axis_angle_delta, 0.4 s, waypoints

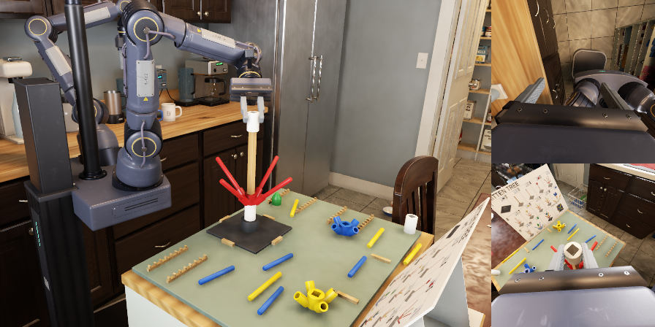R 217 -516 351, -46 -64 -61, -81 58 1, 31. L 250 251 407, 0 0 -100, 0 -100 0, 110. Base. Camera -473 -1258 580, 63 70 -33, 75 -66 2

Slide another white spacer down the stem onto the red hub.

right position: 0.2 0.2 -13.0; rotation: 0.95 -0.32 -0.03 0.5; gripper: 0.0
left position: 0.0 0.0 0.0; rotation: -0.18 0.98 -0.01 0.1
